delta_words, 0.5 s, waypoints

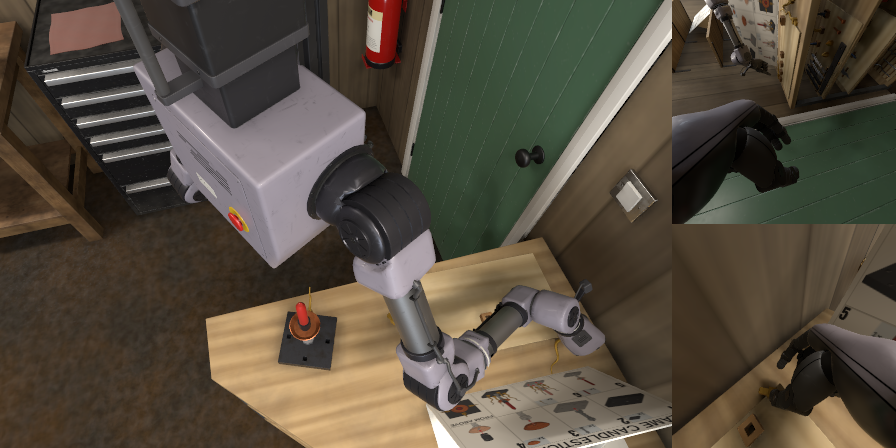R 577 1018 330, 29 82 49, 66 20 -72, 18, tips 14 24 124, 22 69 125, 5 44 74, -11 40 66, -27 38 59. L 63 931 849, 71 54 46, -56 2 83, 33, tips 15 -23 124, 23 -70 125, 5 -70 125, -11 -40 66, -27 -38 59. Base. Camera 1100, -1 85 52, 100 1 0

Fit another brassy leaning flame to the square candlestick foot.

R right 2 down 59 away 17 tipnear 1 cw 4 tipright 3 close 1t500500500i500500500m500500500r500500500l500500500 L right 0 tipaway 0 open 1t500501500i500500500m500500500r500500500l500500500 B500500500
